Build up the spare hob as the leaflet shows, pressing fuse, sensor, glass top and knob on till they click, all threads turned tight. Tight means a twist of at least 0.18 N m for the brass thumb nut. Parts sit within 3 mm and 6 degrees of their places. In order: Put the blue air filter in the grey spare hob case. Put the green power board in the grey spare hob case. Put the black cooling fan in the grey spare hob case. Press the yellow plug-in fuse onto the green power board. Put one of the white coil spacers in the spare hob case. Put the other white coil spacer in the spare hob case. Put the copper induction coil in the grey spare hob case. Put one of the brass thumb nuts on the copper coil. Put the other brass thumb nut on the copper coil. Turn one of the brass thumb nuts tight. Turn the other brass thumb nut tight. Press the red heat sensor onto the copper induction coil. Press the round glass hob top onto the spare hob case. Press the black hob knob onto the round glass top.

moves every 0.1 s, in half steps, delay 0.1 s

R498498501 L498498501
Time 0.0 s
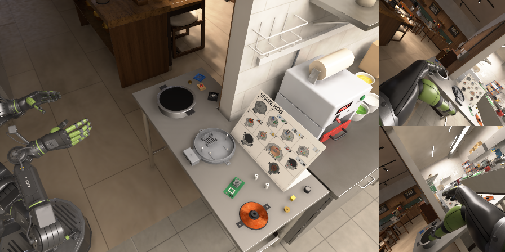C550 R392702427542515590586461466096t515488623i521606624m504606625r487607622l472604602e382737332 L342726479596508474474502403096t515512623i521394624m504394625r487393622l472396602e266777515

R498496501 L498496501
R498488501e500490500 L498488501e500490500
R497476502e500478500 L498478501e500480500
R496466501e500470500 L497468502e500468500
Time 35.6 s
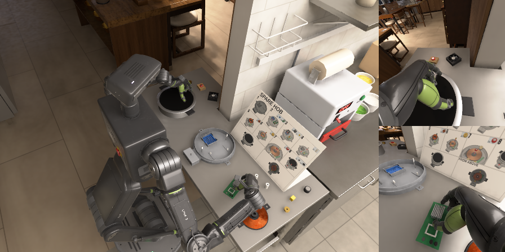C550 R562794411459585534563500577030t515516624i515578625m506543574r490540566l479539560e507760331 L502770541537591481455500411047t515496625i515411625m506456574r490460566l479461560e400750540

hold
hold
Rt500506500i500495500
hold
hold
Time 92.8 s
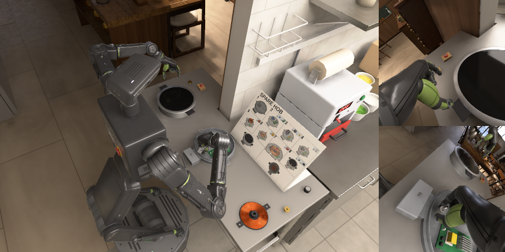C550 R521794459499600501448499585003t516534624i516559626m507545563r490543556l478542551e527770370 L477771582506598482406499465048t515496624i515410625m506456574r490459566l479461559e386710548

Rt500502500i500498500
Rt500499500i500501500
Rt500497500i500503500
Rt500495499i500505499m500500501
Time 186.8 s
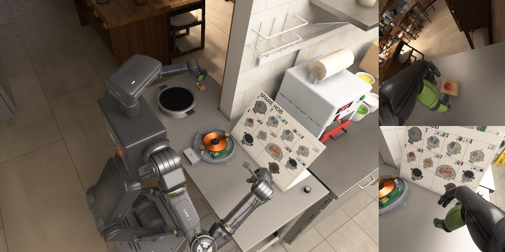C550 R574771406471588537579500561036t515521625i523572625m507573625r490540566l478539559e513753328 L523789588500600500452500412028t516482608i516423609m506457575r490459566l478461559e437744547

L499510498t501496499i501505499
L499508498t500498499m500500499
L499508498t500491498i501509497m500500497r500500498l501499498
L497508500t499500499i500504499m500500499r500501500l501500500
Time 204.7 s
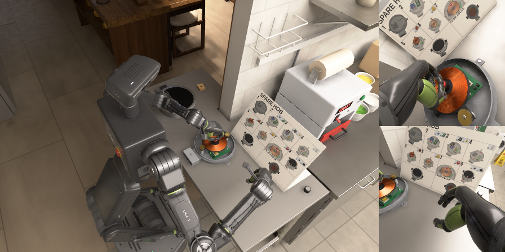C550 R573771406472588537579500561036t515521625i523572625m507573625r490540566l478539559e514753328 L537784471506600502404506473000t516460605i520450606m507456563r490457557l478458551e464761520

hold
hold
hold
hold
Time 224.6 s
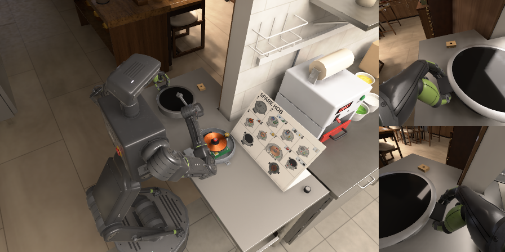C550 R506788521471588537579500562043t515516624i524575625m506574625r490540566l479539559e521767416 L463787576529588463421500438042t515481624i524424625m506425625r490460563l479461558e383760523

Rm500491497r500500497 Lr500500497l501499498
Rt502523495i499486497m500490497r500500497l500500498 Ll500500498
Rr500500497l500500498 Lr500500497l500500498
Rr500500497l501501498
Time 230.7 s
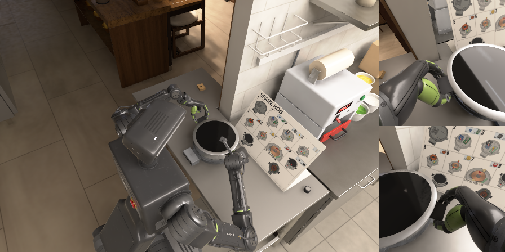C550 R556779441475588540585501552041t514518624i524575626m506571625r490543556l478542551e553766337 L519777500524588460415500448041t515481625i524424625m506427625r490457556l478459551e419758481

hold
R499498496500500503500 L499494496500500503500
R499500496498498504500 L499496496498500507500
R500502497498498504500t503523495i498485497 L498500497
R500504497 L498502497
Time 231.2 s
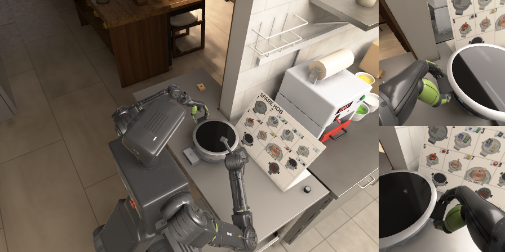C550 R556779440473588539585503553041t515518624i524575626m506571625r490543556l478542551e553766337 L519777500522589459415497448041t515481625i524424625m506427625r490457556l478459551e420757482

R499504498 L498504497
R498504497 L500504497
R498506497 L500504497
R500508497 L499506496
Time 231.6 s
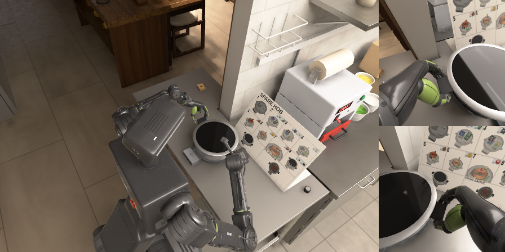C550 R556781440472588539585503553041t515518624i523575625m506571625r490543556l478542551e553766337 L519779500522589459415496448041t515481625i524424625m506427625r490457556l478459551e420758481

R500508497 L499506496
R498506497 L499506498
R498504497 L499504498
R500504497 L499504496
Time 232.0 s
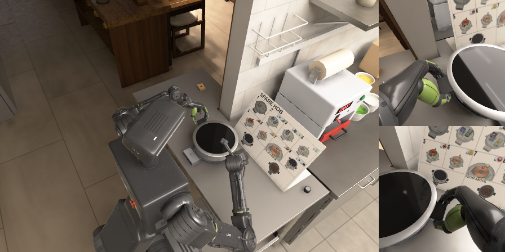C550 R555783440472588539585503553041t515518624i523575625m506571625r490543556l478542551e552767336 L519781500522589459415496448041t515481625i524424625m506427625r490457556l478459551e419758481

R500504497 L499502496
R500502497 L500502497
R499502498
hold
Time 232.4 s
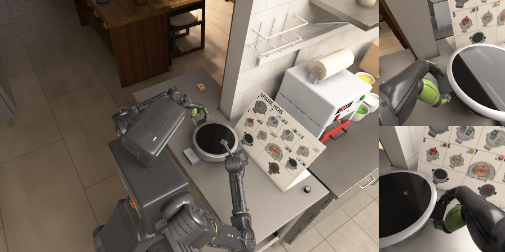C550 R556784440472588539585503553040t515518624i523575625m507571625r490543556l478542551e552767336 L519782500522589459415496448041t515481625i524424625m506427625r490457556l478459551e419759480

R500496497
L500496497
hold
hold
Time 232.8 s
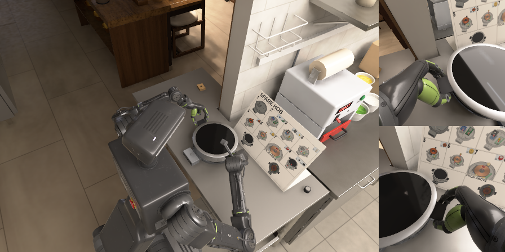C550 R556784440472588539585503553040t515518624i523575625m507571625r490543556l478542551e552767336 L519782500522589459415496448041t515482625i523424625m506427625r490457556l478459551e420759480

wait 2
R499500498t501521495i499487497m500493498 L500498497t502479495i498512498m501507498
Rt500510498i499494499m500497499 Lt501490498i499505499m500503499
Rt500499500i500501500m500501500 Lt500501500i500499500m500499500
R499498498500500500500t500498500i500503500m500503500 Lt500502500i500497500m500497500
Rt500496500i500505500m500505500 Lt500504500i500495500m500496500
Rt500490500i500511500m500514500r500498502l500499501 Lt500510500i500489500m500489500r500501502l500501502
Rt500491500i500508500r500499504l501498505 Li500493500r500502506l501502505
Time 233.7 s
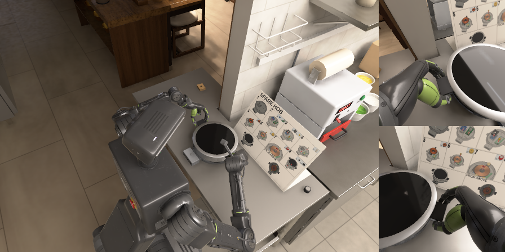C550 R556784440472588539585503553053t515512624i523581625m507578625r490542557l478542551e552767336 L519782500522589459415496448053t515487625i523418625m506421625r490457557l478459551e420759480

Rt500496500i500504500m500508500l500498504 Lt500505500r500501504l500501504
Rm500502500r500499506l501498504 Li500501500r500503504
Rl501498503 Lt500499500r500502504l500500502
Rr500499505l501499503 L498496497r500501505
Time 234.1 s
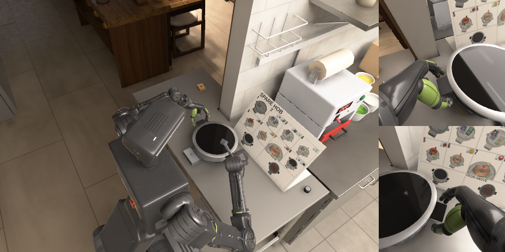C550 R556784440472588539585503553063t515508624i523586625m507586625r490540563l479539556e552767336 L519782500521589459415496448063t515492625i523415625m506414625r490461563l478460556e420759480

R499486498r500500502l500500502 L499484496
R496468501r500500502 L501468492l501500502
R488460511l500500501 L508462481
R481464524l500500501 L514466469
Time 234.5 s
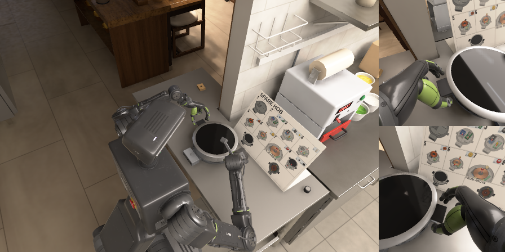C550 R555779442473588539585503553063t515508624i523586625m507586625r490540566l479539558e553766339 L520777498522589459415497448062t515492625i523415625m506414625r490460566l479460558e420757482

R479476528 L518478464l500500501
R481490524 L516490468
R486498515 L510498477
hold
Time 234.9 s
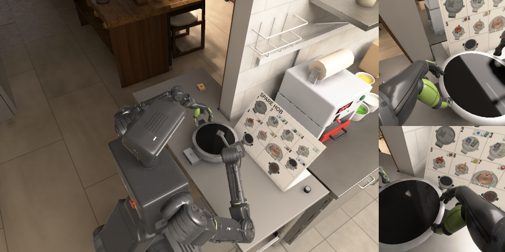C550 R551776447472588539585503553063t515508624i523586625m507586625r490540566l479539559e552766346 L523775492521589459415496448062t515492625i523415625m506414625r490460566l478460559e423758482

R499498498
hold
hold
R500502497 L499502498
R500506497 L499506498
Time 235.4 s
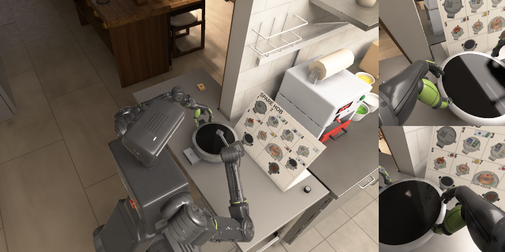C550 R551776447472588539585503553063t515508624i523586625m507586625r490540566l479539559e552766346 L523775492521589459415496448062t515492625i523415625m506414625r490460566l478460559e423758482

R498508497 L500508497
R498508497 L499508496
R498510497 L498510497m501500500
R499514498m499499501 L499514496
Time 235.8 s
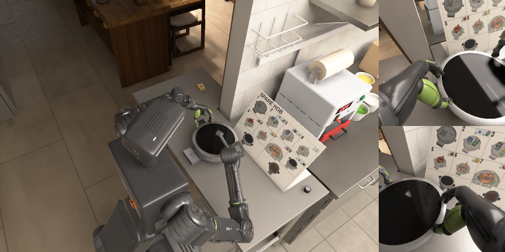C550 R551777447473588540585502553063t515508624i523586625m507586624r490540566l479539559e551766345 L523776493522589460415498448062t515492625i523415625m507415624r490460566l478460559e422759481

R499518498 L499516496m500500501
R499520498 L499518496m499499502
R498522497 L498522494
R498526497 L498524494
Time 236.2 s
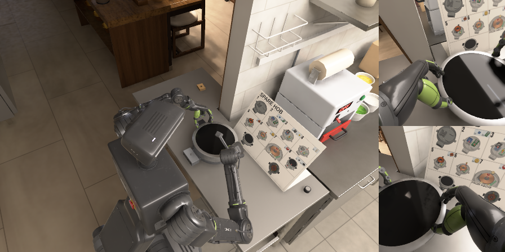C550 R551778447474588541585500553062t515508624i523586625m508585624r490540566l479539559e551767345 L523777493524589461415499447061t515492625i523415625m508416624r490460566l478460559e422759481

R503500500500500500500m498501502 L503500500498500501500m498497503
Rm497501503 L503498500m497497503
hold
hold
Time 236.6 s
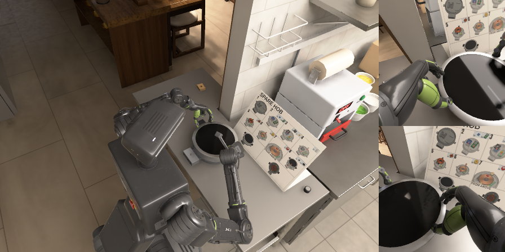C550 R552778448475588541585499553062t515508624i523586625m506583626r490540566l479539559e551767345 L524776493525589461415500447061t515492625i523415625m507416626r490460566l478460559e422759481

L499504496500500503500m498496501
Rm499503501
Lm498496501
hold
Rm499503500 L499504498m499496501
R499502498m499504500
R499496496 L498498501
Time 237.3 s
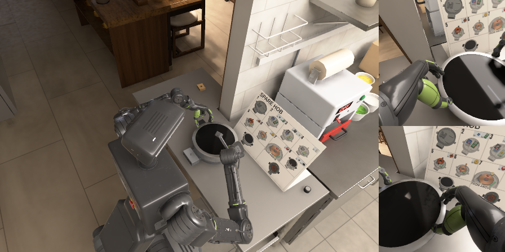C550 R551777448475588541585500553062t515508624i523586625m506585626r490540566l479539559e551767345 L524776493524589461415500447062t515492625i523415625m506415626r490460566l478460559e422759481

R503482488498500501500 L495482506498500501500m499496500
R510468473m500502500 L487468520494500499500
R515466444497498500500m501499499 L474462542491500494500m501501499
R521472417495496496500m501498499 L459466563487500492500m501503499
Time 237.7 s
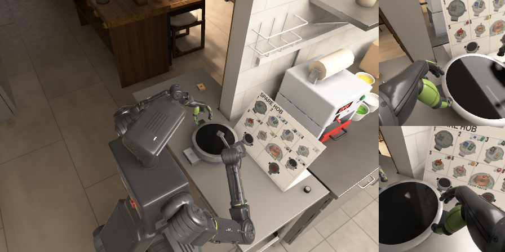C550 R553773442474588540585501553064t515508624i523586625m505588626r490540566l479539559e553765341 L521771498525587457415499447064t515492625i523415625m505412626r490460566l478460559e420756483

R526482401494496495500 L447474579482500489500
R532488396492496496500e523478408 L443484587480500487500
R538494397492494496500e520472400 L444492589479500486500
R542498399491494494500e513468398 L449496585480500487500
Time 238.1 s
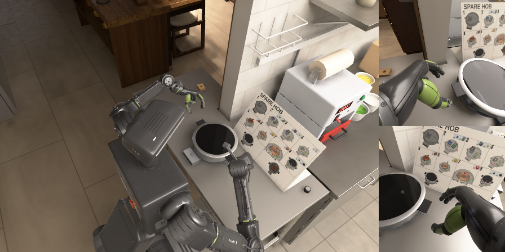C550 R560770421477591534583500556063t515508624i523586625m506586625r490540566l479539559e558761322 L510767516533577445415499448062t515492625i523415625m506414625r490460566l478460559e418753484

R546504401491494494500 L455502576483500490500
R551504402491494494500 L459508563487500492500
R557506405490494493500 L469518546491500494500
R561508412490494493500 L478522531
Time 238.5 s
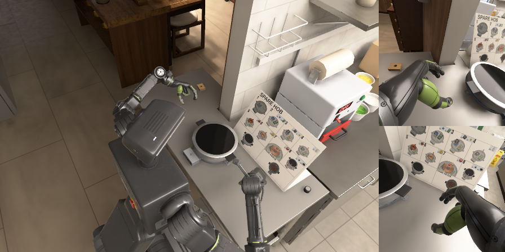C550 R571772400480594527581501559063t515508624i523586625m506586625r490540566l479539559e558753300 L502769530538568437415499448062t515492625i523415625m506414625r490460566l478460559e422751487

R568514417490492493500 L488514514
R577516425488492491500 L497502502500500500500
R587518435488494491500
R593520451491494492500 L500498497
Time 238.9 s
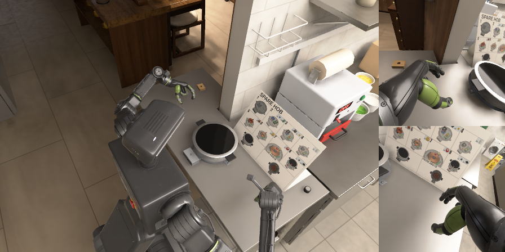C550 R587775384484597518577501564063t515508624i523586625m506586625r490540566l479539559e556744287 L500771532538567437415499448062t515492625i523415625m506414625r490460566l478460559e423751487

R599524469491494492500
R602524486490494490500
R600526507490494490500
R598524527490494490500
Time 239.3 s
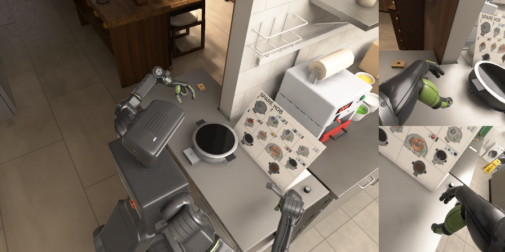C550 R609781380489599510574501567063t515508624i523586625m506586625r490540566l479539559e560744293 L500771532538568437415499448062t515492625i523415625m506414625r490460566l478460559e423751487

R592524543490494490500
R588522554491494492500
R583520561493494490500
R577518563493496490500
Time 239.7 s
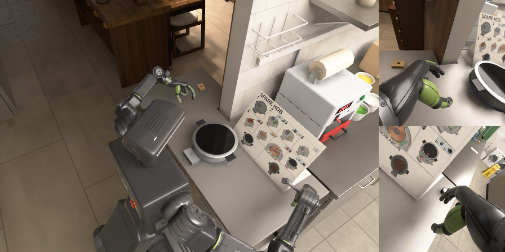C550 R629786390494600503571502571063t515508624i523586625m506586625r490540566l479539559e567746313 L500771532538568437415499448062t515492625i523415625m506414625r490460566l478460559e423751487

R565516561494496492500
R556512555
R548510547498498494500
R539506538
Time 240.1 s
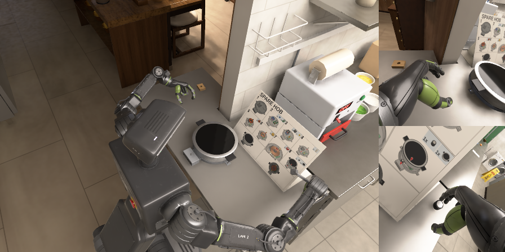C550 R642790402497600500569502572063t515508624i523586625m506586625r490540566l479539559e571742334 L500771532538568437415499448062t515492625i523415625m506414625r490460566l478460559e423751487

R518502521
hold
R499498498499500498500
hold
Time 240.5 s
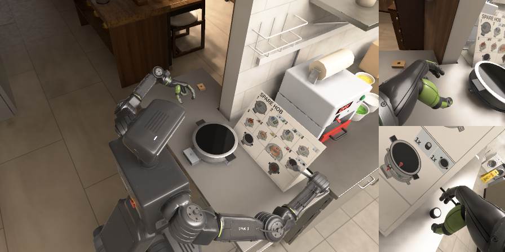C550 R645790404498600499569502572063t515508624i523586625m506586625r490540566l479539559e572740339 L500771532538568437415499448062t515492625i523415625m506414625r490460566l478460559e423751487

hold
hold
hold
R496498498
R496498498
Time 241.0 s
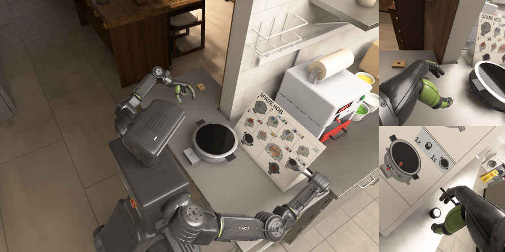C550 R645790405498600499569502573063t515508624i523586625m506586625r490540566l479539559e572740339 L500771532538568437415499448062t515492625i523415625m506414625r490460566l478460559e423751487

hold
hold
R500506497502500499500t500508500i500492500m500492500
R502514493502502496500t501505500i500497500m500498500
R501518494t501520498i500491500m500491499r500500498l500501498
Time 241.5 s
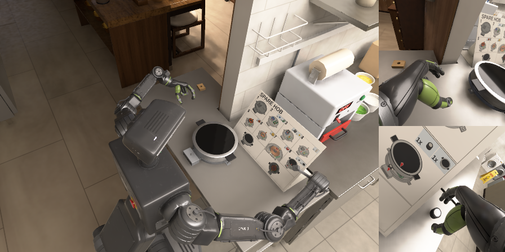C550 R645791405499600500569501572055t515512624i523582625m506582625r490540566l479539559e571741339 L500771532538568437415499448062t515492625i523415625m506414625r490460566l478460559e423751487

R499516496t500504500i500495500m500495500r499500500l500500501
R499512498t500502500i500495500l500500501
R499508498t500506499i500495499m500497500l500500501
R499504498t502522495i499489498m500491498r500500497l501501498
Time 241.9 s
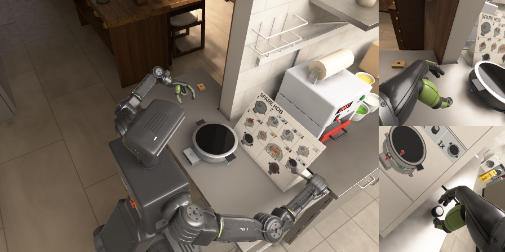C550 R645795404500600500569500572042t515519624i523576625m506577625r490540566l478539560e571742339 L500771532538568437415499448062t515492625i523415625m506414625r490460566l478460559e423751487

Rt500498500i500501500m501499500r501500500l501500500
hold
Rt499486502i501505501
Rt499494501m500502501
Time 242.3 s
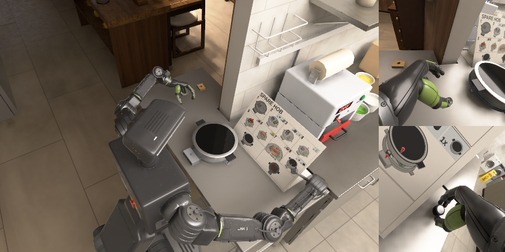C550 R646796404500600500569500572038t515521624i523575625m507574625r490540566l479539559e571742340 L500771532538568437415499448062t515492625i523415625m506414625r490460566l478460559e423751487

Ri501500500
Rt500506500i500495500m500495500
Ri500494500
Rt500506500i499495500m500495500
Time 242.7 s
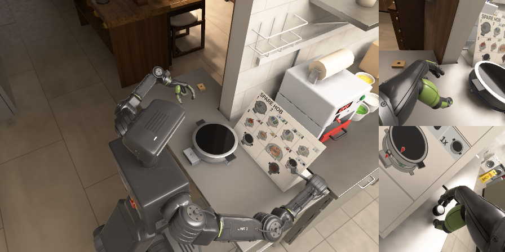C550 R646796404500600500569500572035t515522624i524572626m507572625r491540566l479539559e571742340 L500771532538568437415499448062t515492625i523415625m506414625r490460566l478460559e423751487

Rt500504500i500494500m500495500
Rt500504500i500494500m500495500
Rt500504500i500494500m500495500
Rt500505500m500495500
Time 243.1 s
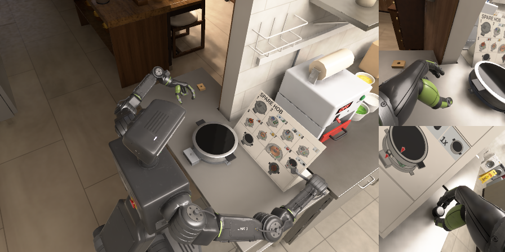C550 R646796404500600500569500572026t515526625i524566626m507566625r491540566l479539559e571742340 L500771532538568437415499448062t515492625i523415625m506414625r490460566l478460559e423751487

Rt500499500i500500499m500495500
Rt501506499i499496499m500498499
Rt501512497i499494498m499497498r499500497l500500498
Rt501513497i499494499
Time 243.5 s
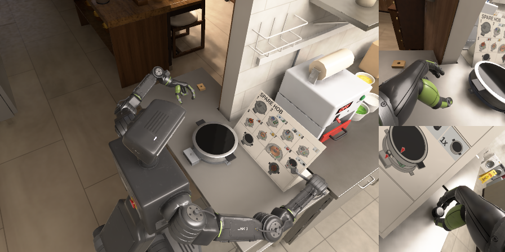C550 R646796404500600500569500572024t515526625i524565625m507564625r490540565l479539559e571742340 L500771532538568437415499448062t515492625i523415625m506414625r490460566l478460559e423751487

Rr500500497l501500497
Ri499493498m500496498r500500497
Rt501511497m500495498l501501497
Rt501512497i499492498r500500497
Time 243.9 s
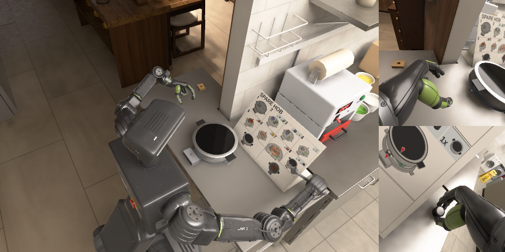C550 R646796404500600500569500572023t515527624i524565625m506564625r490540562l479539556e571742340 L500771532538568437415499448062t515492625i523415625m506414625r490460566l478460559e423751487

Rr500500497l500500498
Rl500500498
R493490490t501513497r500501497l500500498
R482480479502498499500l500501498
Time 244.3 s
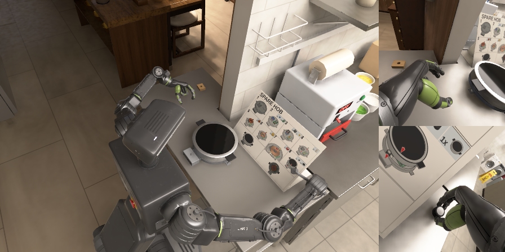C550 R645795404500600500569500572023t514527624i524565626m506564625r490540558l479540553e571742338 L500771532538568437415499448062t515492625i523415625m506414625r490460566l478460559e423751487

R464474462502494499500
R447474445500490500500t502514497i499492498r500501499l500501499e493514408
R431472434501488502500t502515496i499491498m500494498l500501499
R421470431501486502500r499501499
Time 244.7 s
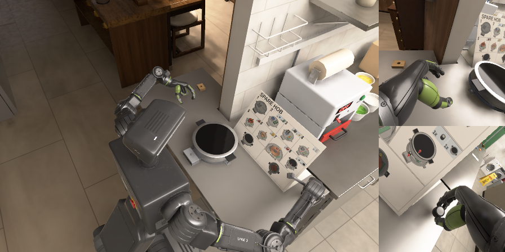C550 R635790394501600500565499576022t514527624i524565626m506564625r490541557l478541551e568745319 L500771532538568437415499448062t515492625i523415625m506414625r490460566l478460559e423751487

R414466435500484503500r499501499
R409464441500480503500r499502499
R404464452501478502500
R398468467500478503500
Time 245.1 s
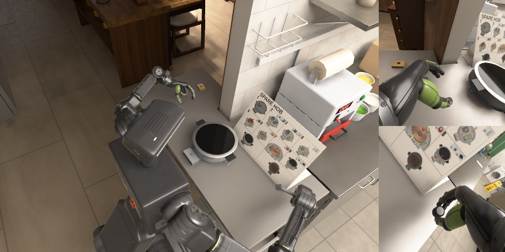C550 R616783382501600501554499584022t514527624i525565626m506564625r490543556l478541551e563744298 L500771532538568437415499448062t515492625i523415625m506414625r490460566l478460559e423751487

R394470482500478503500
R392472496500478503500
R390474510500478503500
R390476520501478502500
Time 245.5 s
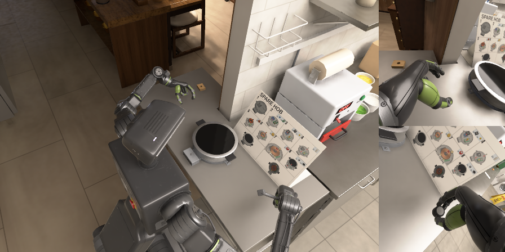C550 R593777381500600500540500592022t514527624i525565626m506564625r489543556l478541551e559741288 L500771532538568437415499448062t515492625i523415625m506414625r490460566l478460559e423751487

R392480529501478502500e502500503
R395482536500480503500
R397480542498480501500
R400480547500478500500
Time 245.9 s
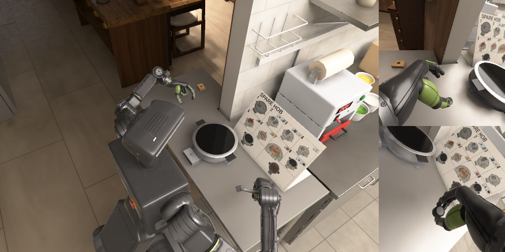C550 R570773389500600500526500597022t514527624i525565626m506564625r489543556l478541551e560743292 L500771532538568437415499448062t515492625i523415625m506414625r490460566l478460559e423751487

R401484551501478502500
R403484555501480502500t503515496i498490497
R407484559501480502500
R409486563501478502500
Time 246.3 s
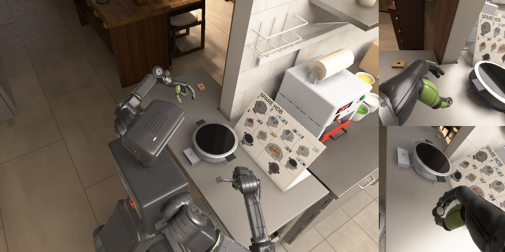C550 R550770401499600501511499599022t515527624i524565626m506564625r489543556l478541551e563750308 L500771532538568437415499448062t515492625i523415625m506414625r490460566l478460559e423751487

R412486566498478501500
R414488569500478500500
R417492572501480502500
R419496575501482502500
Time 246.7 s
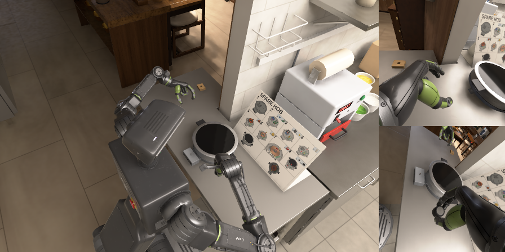C550 R531768417499600500495500600022t515527624i524565626m506564625r489543556l478541551e564754332 L500771532538568437415499448062t515492625i523415625m506414625r490460566l478460559e423751487

R423500577500482500500
R427506579500482500500
R431514581501484502500
R437522582503486500500
